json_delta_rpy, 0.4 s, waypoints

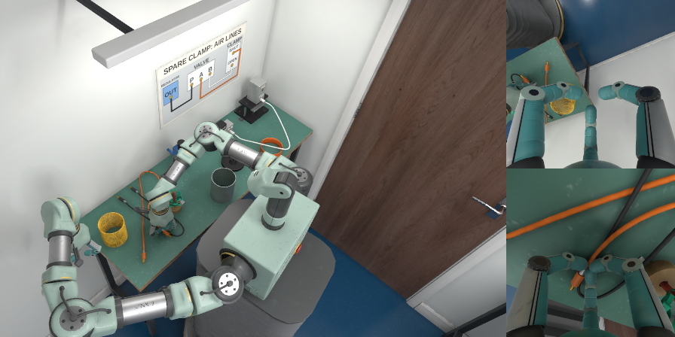R 434 31 804, 0 0 -100, -6 -100 0, 2, tips 0 -14 132, 5 4 134, -6 3 133. L 474 340 1055, 0 0 -100, 0 100 0, 26, tips 0 21 133, 18 -10 132, -19 -10 133. Base. Camera -118 569 2188, 24 -58 -78, -83 -53 14

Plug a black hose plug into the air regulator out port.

{"right": {"position": {"x": 1.0, "y": 1.2, "z": 2.8}, "rotation": {"roll": 0.5, "pitch": -0.1, "yaw": 0.9}, "thumb": {"thumb_x": 0.0, "thumb_y": 7.7, "thumb_z": -4.9}, "index": {"index_x": -14.1, "index_y": -9.1, "index_z": -11.0}, "middle": {"middle_x": 13.9, "middle_y": -8.0, "middle_z": -9.9}}, "left": {"position": {"x": 1.2, "y": 1.3, "z": -1.0}, "rotation": {"roll": -0.1, "pitch": 0.0, "yaw": 0.0}, "thumb": {"thumb_x": 0.0, "thumb_y": 0.5, "thumb_z": -0.5}, "index": {"index_x": 0.1, "index_y": 0.0, "index_z": -0.1}, "middle": {"middle_x": 0.1, "middle_y": 0.0, "middle_z": -0.1}}, "base": {"forward": 0.0, "left": 0.1, "turn_left": 0.0}}
